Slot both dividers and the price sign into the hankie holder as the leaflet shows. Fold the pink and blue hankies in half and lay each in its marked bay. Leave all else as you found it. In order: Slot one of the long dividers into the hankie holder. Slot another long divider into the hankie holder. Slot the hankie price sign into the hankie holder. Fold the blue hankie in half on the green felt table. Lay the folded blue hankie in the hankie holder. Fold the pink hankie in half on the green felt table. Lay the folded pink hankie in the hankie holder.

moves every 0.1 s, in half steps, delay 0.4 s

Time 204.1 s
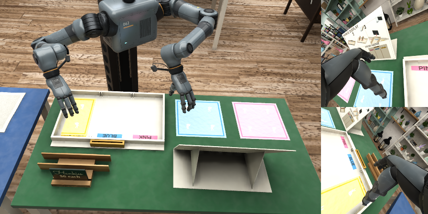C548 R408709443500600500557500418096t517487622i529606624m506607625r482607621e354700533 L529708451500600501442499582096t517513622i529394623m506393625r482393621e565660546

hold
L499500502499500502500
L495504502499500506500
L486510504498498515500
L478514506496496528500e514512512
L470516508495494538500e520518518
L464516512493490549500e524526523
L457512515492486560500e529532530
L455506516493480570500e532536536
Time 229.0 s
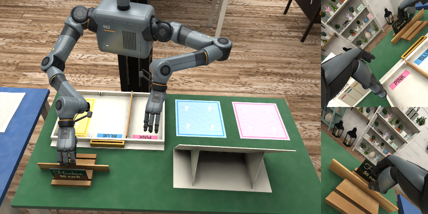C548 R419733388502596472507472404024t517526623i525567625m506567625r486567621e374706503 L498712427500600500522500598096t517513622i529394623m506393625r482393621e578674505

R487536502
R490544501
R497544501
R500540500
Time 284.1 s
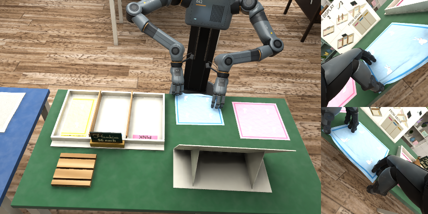C548 R535752516499600509507509401044t517516624i526576625m506577624r485577621e469681597 L585752496500600498517502598075t517499624i528407625m506406624r483407621e671708562

R518504505467498498500 L501494473503498499500t501477496i499512498m500506499r500505500
R519506504465498497500 L500498470503498499500t500499500i500502500m500504500
R519506504465500497500 L501498469503498499500t500496500i500505500r500505500
R519506506465500497500 L503498470503496499500t500508501i500497501r500501500
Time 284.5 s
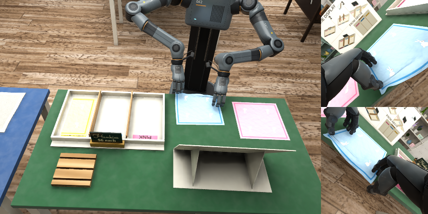C548 R536749516500600501507501400045t517516624i526577625m506577624r485577621e468682600 L585749494500600499517501599054t517489624i527419625m506418624r484418621e671707561

R519508506465500497500e503544523 L502496471503496499500
R520510505465500497500 L500496470503498499500
R533510502465498497500 L501498469503498499500t500501500
R551510503467498498500 L503498470503498499500i500499500
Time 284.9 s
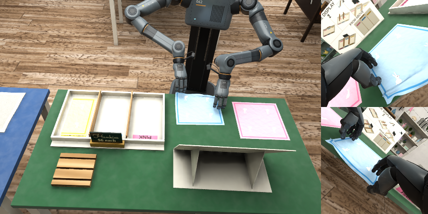C548 R540749516501597477507477403045t517516624i526577625m506577624r485577621e467690605 L586749488501600502515498599039t517480623i526425624m506423624r485423621e668706559

R574512502469500499500 L503500474504498500500
R592512499471500498500e561570472 L502502476
R602510497474500497500e571562464 L502502476502496501500
R600510496476500498500e577556465 L504504477
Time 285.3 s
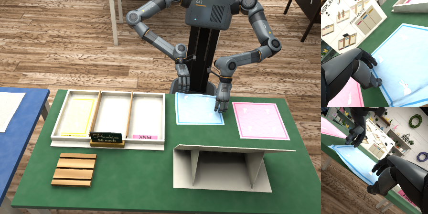C548 R545750517504588453507453412045t517516624i526577625m506577624r485577621e468701609 L586748481501600504513496599044t517484623i526424625m506423624r485423621e664704556

R599512498476500498500e581550470 L501502478503498499500
R593512497478500499500e580542471 L502504480
R574518498485498498500 L501510487
R549522498 L501518494
